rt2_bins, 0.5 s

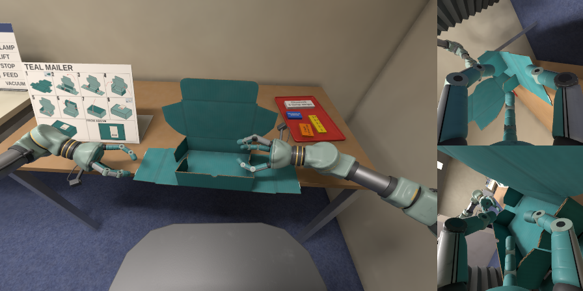R 485 -80 903, 32 93 -20, -7 -18 -98, 51, tips 0 -33 146, 28 17 147, -29 17 147. L 451 300 855, -8 -88 -47, 4 47 -88, 56, tips 0 36 147, 31 -18 147, -31 -18 147. Base. Head -1 47. Camera 99 2 1340, 68 -1 -73, -1 -100 0

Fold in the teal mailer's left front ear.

0 128 128 128 128 128 128 114 128 128 128 128 128 128 127 128 128 161 72 154 128 128 128 155 128 128 128 128 128 128 128 128 128 128 128 128 128 128
